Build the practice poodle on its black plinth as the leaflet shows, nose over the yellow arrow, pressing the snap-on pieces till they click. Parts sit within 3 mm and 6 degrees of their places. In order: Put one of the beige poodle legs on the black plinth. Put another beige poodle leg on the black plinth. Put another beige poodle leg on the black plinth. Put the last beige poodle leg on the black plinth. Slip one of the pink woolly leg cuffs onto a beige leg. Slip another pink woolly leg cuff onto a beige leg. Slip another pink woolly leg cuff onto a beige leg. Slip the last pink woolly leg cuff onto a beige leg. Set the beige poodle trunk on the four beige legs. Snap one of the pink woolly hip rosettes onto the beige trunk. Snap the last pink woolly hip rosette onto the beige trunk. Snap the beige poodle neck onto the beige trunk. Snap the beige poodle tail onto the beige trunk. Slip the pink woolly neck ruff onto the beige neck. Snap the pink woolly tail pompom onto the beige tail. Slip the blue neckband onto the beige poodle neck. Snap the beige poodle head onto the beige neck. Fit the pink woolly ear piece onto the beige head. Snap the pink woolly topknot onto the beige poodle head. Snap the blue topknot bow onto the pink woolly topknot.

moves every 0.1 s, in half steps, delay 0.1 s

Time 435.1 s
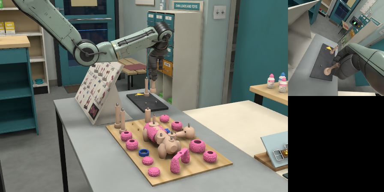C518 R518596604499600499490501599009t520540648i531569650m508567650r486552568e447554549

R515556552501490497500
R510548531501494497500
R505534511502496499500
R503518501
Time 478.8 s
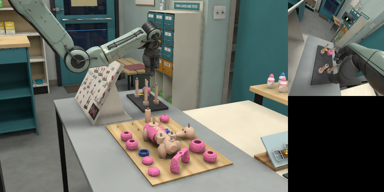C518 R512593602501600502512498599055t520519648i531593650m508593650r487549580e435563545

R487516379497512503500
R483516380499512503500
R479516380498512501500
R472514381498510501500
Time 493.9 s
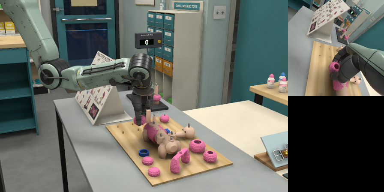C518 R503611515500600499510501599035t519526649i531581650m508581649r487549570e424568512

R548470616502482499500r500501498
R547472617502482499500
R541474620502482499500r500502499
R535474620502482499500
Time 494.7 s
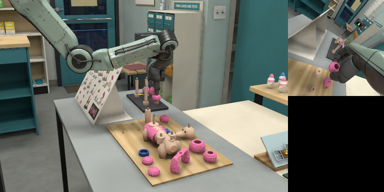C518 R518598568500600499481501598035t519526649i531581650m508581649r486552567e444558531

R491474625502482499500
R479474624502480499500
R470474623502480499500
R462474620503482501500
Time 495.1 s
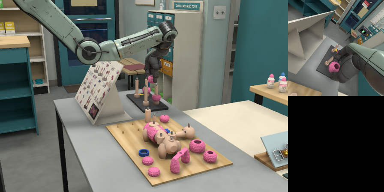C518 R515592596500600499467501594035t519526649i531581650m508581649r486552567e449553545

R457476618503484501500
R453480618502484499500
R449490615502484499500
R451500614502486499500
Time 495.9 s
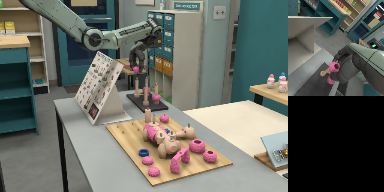C518 R496595644500600499447500585035t519526649i531581650m508581649r486552567e447544571

R499528503
R499510498502500499500
hold
hold
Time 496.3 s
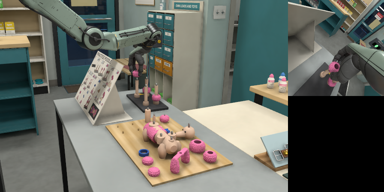C518 R496599645500600500446500584035t519526649i531581650m508581649r486552567e447543572

R503508501
R503516501498500501500
R500518500
R500516500
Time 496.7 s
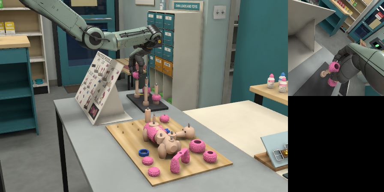C518 R496602645500600499446500584035t519526649i531581650m508581649r486552567e447543573

R500518500
R500518500
R500524500
R500532500
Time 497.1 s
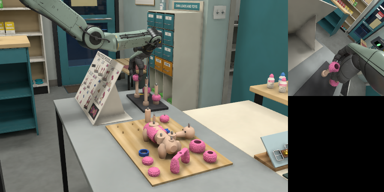C518 R496606645500600499446500584035t519526649i531581650m508581649r486552567e447542573

R500544500
R500554500
R500556500
R500552500
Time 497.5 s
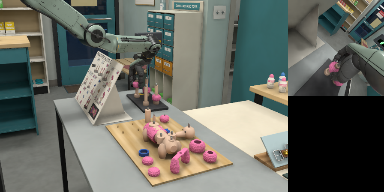C518 R496617645499600499446500584035t519526649i531581650m508581649r486552567e449540574

R503536501
R500522500
R500514500
R499514498
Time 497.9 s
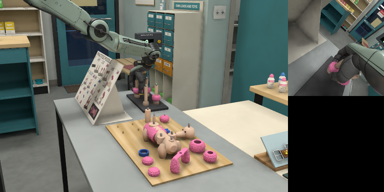C518 R496624645499600499446500584035t519526649i531581650m508581649r486552567e452535576

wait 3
R500502500t501510498i499494499m500496499
Rt499500500i500499500m500499500
Rt500499500i500501500m500501500
hold
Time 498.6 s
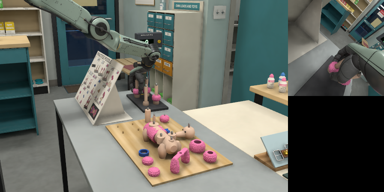C518 R496625645500600499446500584037t518525649i531581650m508581650r486552567e453533577

Rt501500500i500501500m500501500
Rt500499500i500501500m500502500
R500500500t500496500i500506500m500506500r500500501
R500490500t500492500i499512499m500510500r500498505
R500472500t501494500m500509500r500499506
R500454500t501498500i500506500r500499506
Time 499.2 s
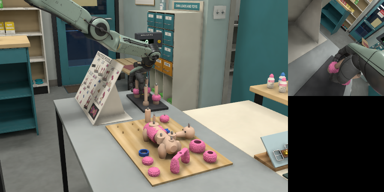C518 R496624645500600499446500584048t518521649i531588650m508588650r486551569e453535576

R498438501i500501500r500499506
R500430500r500498505
R500424496500502500500t500501500i500499500r500498505
R504422489500506500500
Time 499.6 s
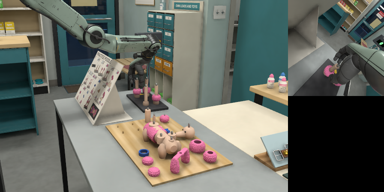C518 R496612645500600500446500584056t519518649i531594650m508593650r487549577e448542573

R516432462498514501500
R530446430499522503500
R539464401499530503500
R545476387501534502500
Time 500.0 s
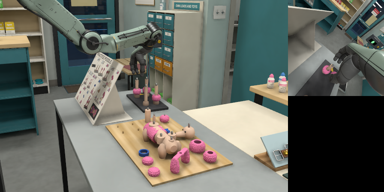C518 R499597637500600500455501589055t519519649i531593650m508593650r487548580e445548566

R548484384500538500500
R546490385498542501500
R545494387498544501500
R546496389498544501500
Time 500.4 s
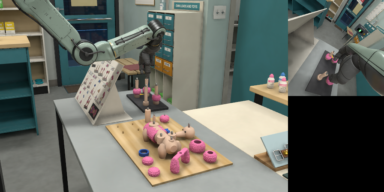C518 R509593612500600500482500598055t519519649i531593650m508593650r487548580e443556551

R545496392498542501500
R542498395498542501500
R540502399498544501500
R539504401497544499500
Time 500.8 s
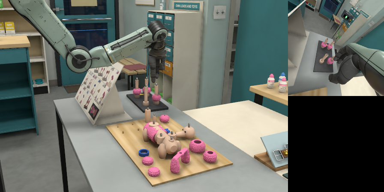C518 R519592588499600500515500599055t519519649i531593650m508593650r487548580e440561540

R539504403499542498500
R538506404499544498500
R538508406497544499500
R538510406498542501500
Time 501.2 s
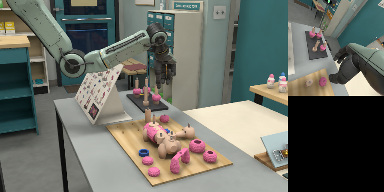C518 R527593566499600501547500588055t519519649i531593650m508593650r487548580e437563531

R537512407500542500500
R537512407499544498500
R538514406497544499500
R538516406497542499500
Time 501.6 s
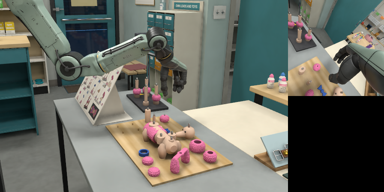C518 R536595545499600501574500567055t519519649i531593650m508593650r487548580e436564525

R539518403497542499500
R539520401499544498500
R540522399499544498500
R543526397497542499500
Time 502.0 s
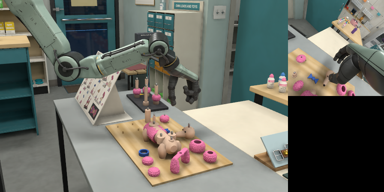C518 R544599523499600501592500540055t519519649i531593650m508593650r487548580e437563519

R544528394497542499500
R545530392497542499500
R544534390497540497500
R543540392497538497500
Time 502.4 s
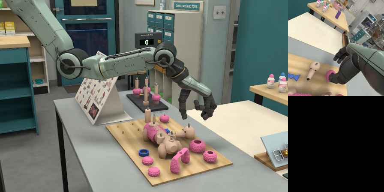C518 R554606499499600501600501508055t519519649i531593650m508593650r487548580e442558513

R537546408497532499500
R532548424497526499500
R523546448497520497500
R513540475498514496500
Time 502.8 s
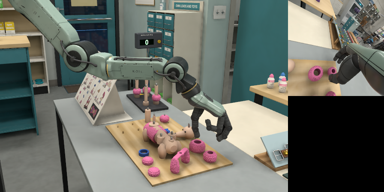C518 R562616478498600501599502483055t519519649i531593650m508593650r487548580e451550506

R505528491
R502512499497502499500
hold
hold
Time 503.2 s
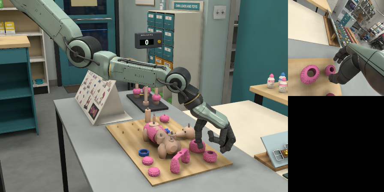C518 R563622474499600501597501477055t519519649i531593650m508593650r487548580e454547504

R498502501
R496518502499500498500
R496536502
R496542502
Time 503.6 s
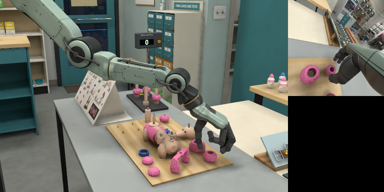C518 R563623474500600500597500477055t519519649i531593650m508593650r487548580e453547504

R500534500
R500522500
hold
hold
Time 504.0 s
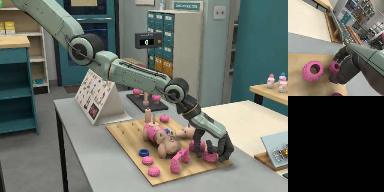C518 R563631475500600500597500477055t519519649i531593650m508593650r487548580e456544503

hold
Rt500502500i500498500m500499500
Rt500505500i500495500m500496500
hold
Rt500505500i500495500m500496500
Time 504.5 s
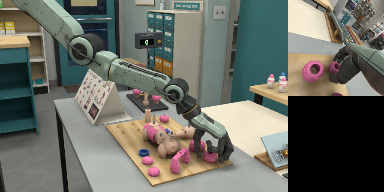C518 R563631475500600500597500477052t519521649i531591650m508592650r487548580e456544503

Rt500504500i500495500m500496500
Rt500504500i500495500m500496500
Rt500504500i500495500m500496500
Rt500499500i500499500m500496500
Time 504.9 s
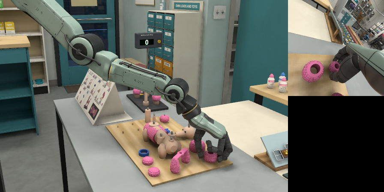C518 R563631475500600500597500477041t519526649i531585650m508587650r487548580e456544503

Rt500499500i500501500m500496500
Rt500502500i500499500m501500500
Rt501510498i499495499m500499499r500500499
Rt501515497i499492498m500497498r500500496
R500496500t501512498i499494499m500496499
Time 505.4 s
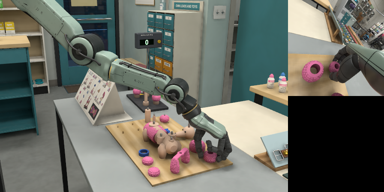C518 R563631475500600500597500477039t519526649i531584650m508584650r487548580e456544503

R498482501500498500500t501512498i499493499m500495499r500500496
R498464505500494500500r500500497
R492450521500486500500i499492498r500500497
R485444535500480500500t501514497m500494498r500501497
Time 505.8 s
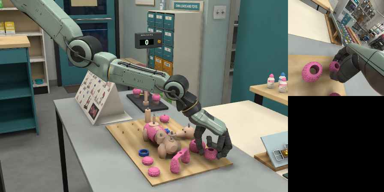C518 R563627475500600500598500479037t519528649i531584650m508584649r487548575e453547504

R479444551500474500500t502517497i499490498m500493498r500501497
R471448572501466502500t502517496r500501497
R464458591501458502500m500493498r500501497
R461468597501456502500r500501497
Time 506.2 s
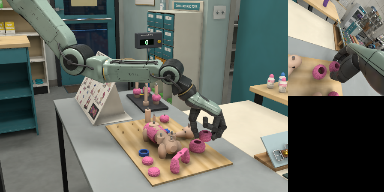C518 R558614486501600499600499499036t519528649i531583650m508584649r487549571e445555509

R461476597501456502500
R463482592503456501500r500501498
R465484588503454503500
R466486586502454504500
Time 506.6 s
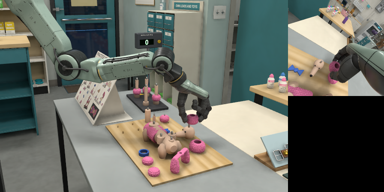C518 R550608507502600499595499532036t519528648i531584650m508584649r486551568e439561515

R468486585501456502500
R467488583503456501500
R467488583503454501500
R467488583501454502500
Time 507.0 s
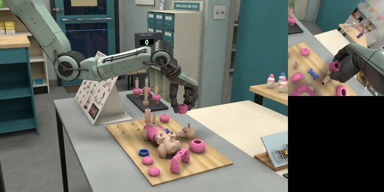C518 R542605526501600499579499562036t519528648i531584650m508584649r486551567e437562519

R468488580502456504500
R468488580502456504500
R469486582501456502500
R469486582501456502500
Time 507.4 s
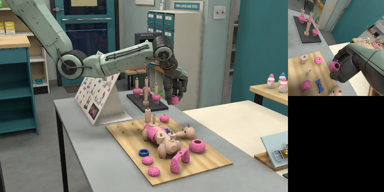C518 R535602544501600500553500585036t519528648i531584650m508584649r486551567e439562523

R467486583503454501500
R467488583503456501500
R468486585501456502500
R466486586501456502500
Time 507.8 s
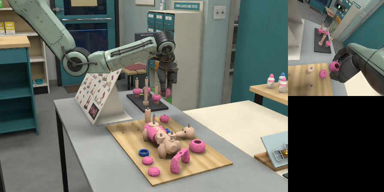C518 R528599562501600500522500598036t519528648i531584650m508584649r486551567e442560529

R465486588501456502500
R463484593501456502500
R462484596501456502500
R459486602501456502500
